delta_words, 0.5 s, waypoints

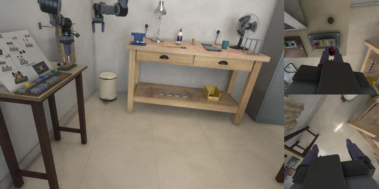R -415 202 1835, 0 100 0, 69 0 73, 94. L -538 318 1347, 0 100 0, 36 0 93, 20. Base. Camera 1210, 3 42 91, 100 -7 0

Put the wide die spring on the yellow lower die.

R right 0 L down 51 tipaway 0 close 20 B500500500
